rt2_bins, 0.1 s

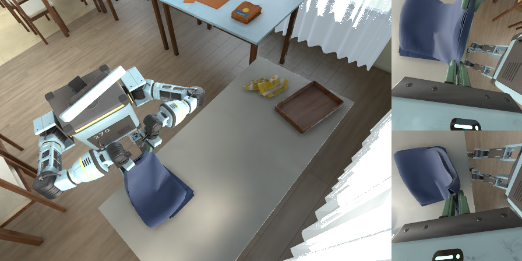R 375 -5 292, -13 0 -99, -97 -21 13, 10. L 350 123 295, -5 -37 -93, -97 -20 13, 6. Base. Camera 1052 105 1404, -49 21 -84, 55 83 -11

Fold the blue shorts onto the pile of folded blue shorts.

0 128 128 128 128 128 128 240 128 128 128 128 128 128 245 128 128 128
